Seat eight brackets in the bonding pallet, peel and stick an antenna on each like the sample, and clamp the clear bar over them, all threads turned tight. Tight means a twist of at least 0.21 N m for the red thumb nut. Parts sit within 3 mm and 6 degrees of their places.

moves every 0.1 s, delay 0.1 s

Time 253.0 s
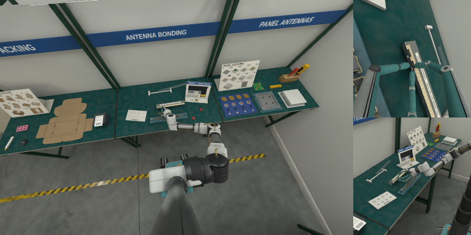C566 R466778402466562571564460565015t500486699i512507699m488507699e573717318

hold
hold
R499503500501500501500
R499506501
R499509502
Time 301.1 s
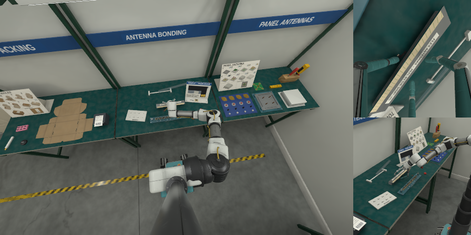C566 R480780417485582555478443579074t500456699i538522699m462522699e568694335

R495501498
R495500498
R495499498t500498501
R495498498
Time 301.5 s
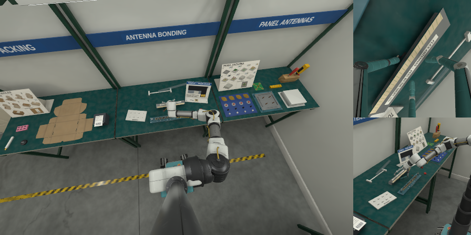C566 R479780417485582555478443579073t500458699i538522699m462522699e567695336

R495497498t500497501
R495496498
R496495498
Rt500498500
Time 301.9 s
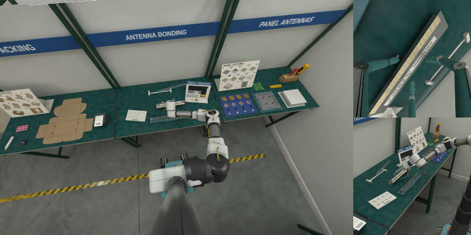C566 R478780417485582555478443579074t500456700i538522699m462522699e567695336

Rt500500499
hold
Rt500501500
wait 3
R501499499500506500500e495499501
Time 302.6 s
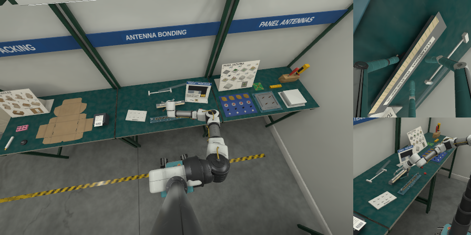C566 R478779417485582555478443579075t500456700i538522699m462522699e567695336

R503499500499512500500
R504499500500517500500
R505500500500519499500
R505502500501515499500
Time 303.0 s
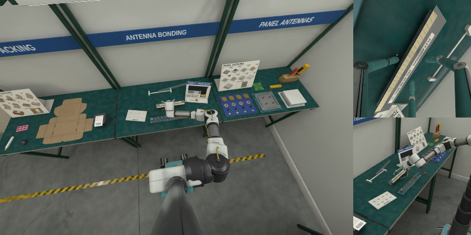C566 R479780417492582556488443581075t500456700i538522699m462522699e564695336

R503502499
R501502499
R497501499500502500500
R495501498
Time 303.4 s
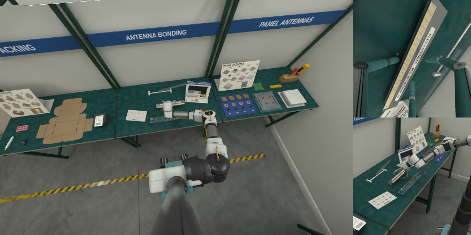C566 R481780417498582557496443582074t500456700i538522699m462522699e561697335

R493501498
R492501498
R491500498
R490500498t500497500
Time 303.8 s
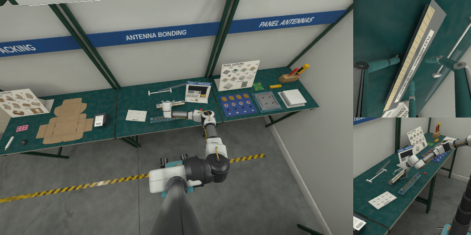C566 R479781417498582557497443582073t500458699i538522699m462522699e559698336

R488500497
R487500496t500496500
R486500496
R486500496t500496500e490499501
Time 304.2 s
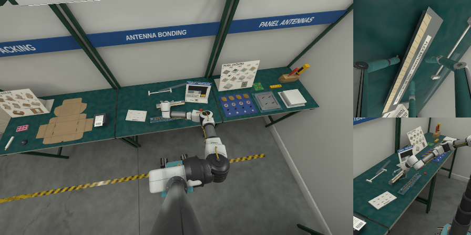C566 R476781416499582557497443582073t500458699i538522699m462522699e556698336

R485500496t500496500
R485500497t500495500
R485500497t500495501
R486500497
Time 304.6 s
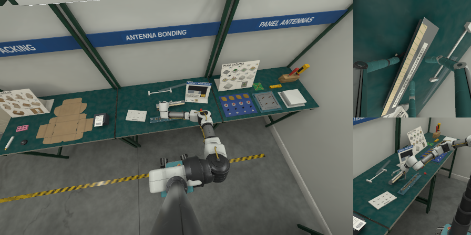C566 R472781416499582557497443582074t500457699i538522699m462522699e553698336

R485500496
R485501496
R486501496
R489501497
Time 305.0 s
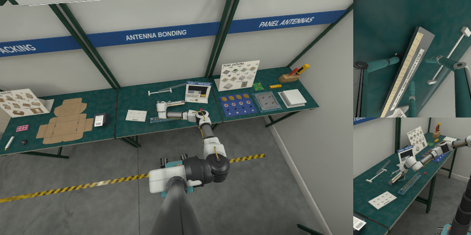C566 R468780415499582557497443582074t500457699i538522699m462522699e549698336

hold
hold
Rt500495501
hold
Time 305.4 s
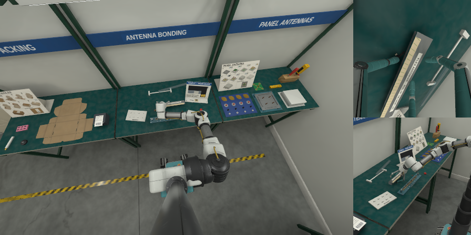C566 R466780415499582557497443582074t500457699i538522699m462522699e547698336

hold
R495501498
R492501498
R488501498
R487501498t500495500
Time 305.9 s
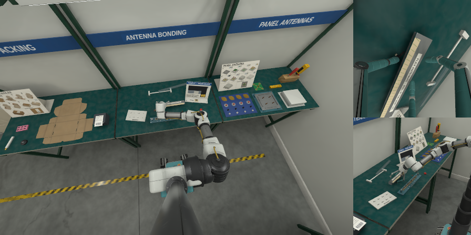C566 R465780415498582557497443582074t500456700i538522699m462522699e546698336

R486501497
R485501497
R485501496t500495500
R484501496e487499499
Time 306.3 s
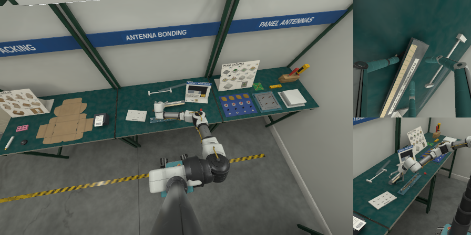C566 R461780414499582557497443582074t500456699i538522699m462522699e543699335

R484501496
R484501496
R484501496
R484501496t500495501
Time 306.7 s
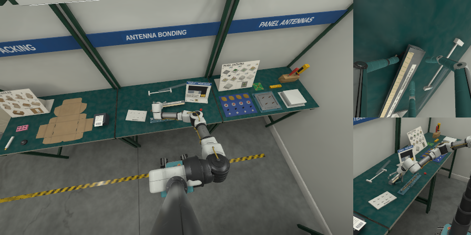C566 R457780413499582557497443582074t500456699i538522699m462522699e538698335

R484501496
R484501496
R484501496
R485501496
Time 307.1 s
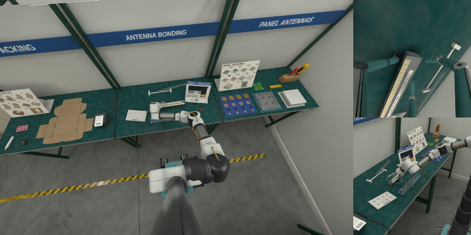C566 R453780413499582557497443582074t500456699i538522699m462522699e534699334

R488501497
Rt500496501
hold
hold
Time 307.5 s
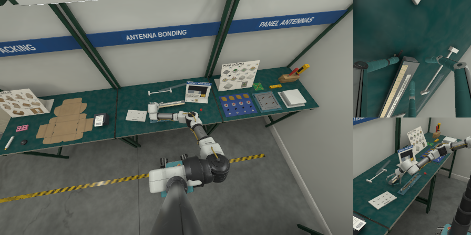C566 R449780412499582557497443582074t500456700i538522699m462522699e531699334

hold
hold
R495501498
R493501497t500495500
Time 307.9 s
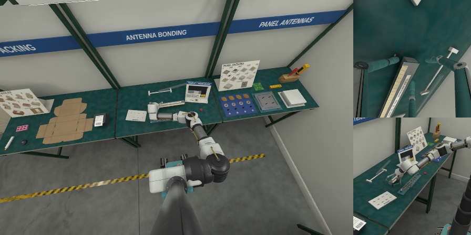C566 R449780412499582557497443582074t500456700i538522699m462522699e530699334

R490501497
R489501497
R489501497
R489501497t500496500
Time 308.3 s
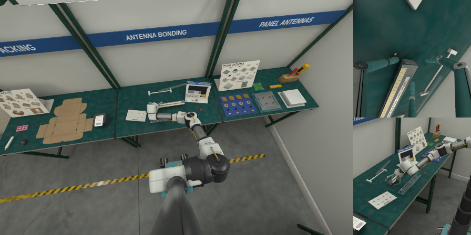C566 R447780412499582557497443582075t500456700i538522699m462522699e528699333

R488501496
R489501496e491498498
hold
R496500498
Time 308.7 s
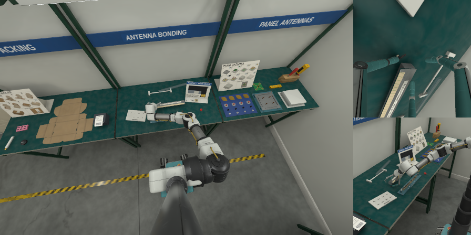C566 R444780411499582557497443582074t500456699i538522699m462522699e525699332

R499497499
R501494498
R501493498
hold
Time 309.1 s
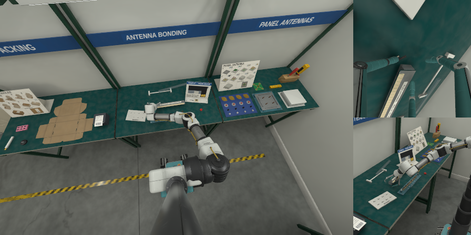C566 R443780410498582557497443582076t500454699i538522699m462522699e525698332

Rt500503500
Rt500504500
hold
hold
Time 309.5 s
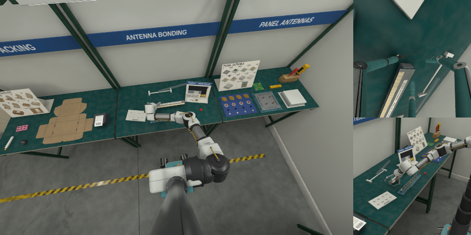C566 R444779410498582557497443582075t500455700i538522699m462522699e526698333

R498499503499489500500
R496500507498478500500
R496500511498469500500
R495501511499467500500e525488511
